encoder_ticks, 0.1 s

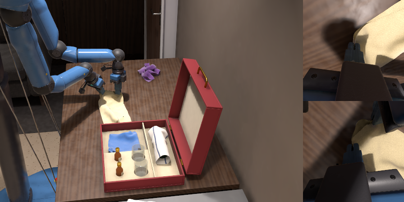R joints -54 7 77 -4 -53 8, 391 191 63, 36 39 -85, 74 -68 0, 2. L joints -2 9 79 2 -89 -35, 483 195 52, -3 -3 -100, -60 -80 4, 2. Torso joints 813. Base. Camera 359 -1693 1172, 14 84 -53, 99 -16 1
1433,2131,2924,1998,1448,2141,2,2026,2151,2942,2070,1034,1646,2,813,0,0,2048

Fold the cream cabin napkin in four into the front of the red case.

1434,2113,2968,1944,1422,2168,5,2015,2169,2951,2074,1002,1710,0,813,0,0,2048
